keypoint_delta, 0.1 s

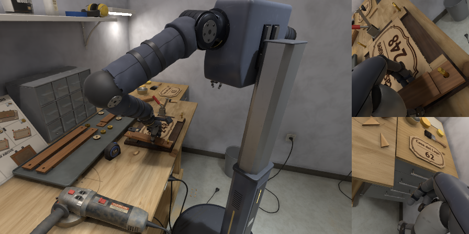R 309 423 1370, 0 100 0, -79 0 61, 18, tips 15 24 125, 15 69 126, 6 44 74, -9 40 66, -21 39 60. L -81 533 816, -6 100 1, -28 0 -96, 38, tips 15 -20 124, 23 -74 125, 6 -73 125, -10 -43 56, -22 -42 51. Base. Camera 586, 2 45 90, 100 -4 0

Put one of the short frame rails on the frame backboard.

R500500500504500497497500502t500500500i500499500m500500500l500500499 L501509498504500515495500486t503472492i499515496m499514496r500500500l500500500 B500500500
